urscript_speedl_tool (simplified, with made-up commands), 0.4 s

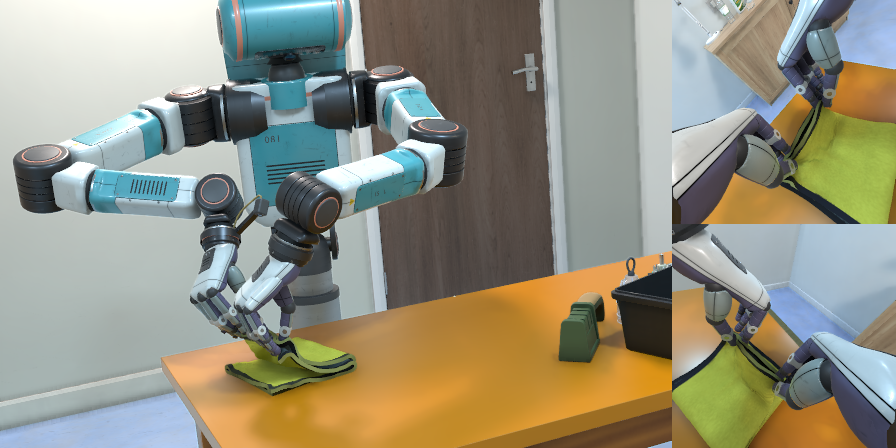R -186 437 1437, 42 90 -11, -58 17 -79, 0, tips 15 41 123, 21 55 121, 4 49 124, -13 48 120, -28 50 106. L -133 437 1347, 17 98 8, 98 -18 8, 0, tips 17 -38 123, 22 -54 121, 5 -52 125, -13 -48 119, -27 -50 106. Camera 507, -2 20 98, 100 10 0

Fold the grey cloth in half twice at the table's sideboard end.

right: speedl(in_tool([-0.017, 0.024, 0.020, 0.19, -0.05, 0.11]), a=5)
right: rq_move(255)
right: set_thumb([0.000, 0.000, 0.000])
right: set_index([0.000, 0.000, 0.000])
right: set_middle([0.000, 0.000, 0.000])
right: set_ring([0.000, 0.000, 0.000])
right: set_little([0.000, 0.000, 0.000])
left: speedl(in_tool([-0.006, -0.015, 0.026, -0.20, 0.01, -0.16]), a=5)
left: rq_move(255)
left: set_thumb([0.000, 0.000, 0.000])
left: set_index([0.000, 0.000, 0.000])
left: set_middle([0.000, 0.000, 0.000])
left: set_ring([0.000, 0.000, 0.000])
left: set_little([0.000, 0.000, 0.000])
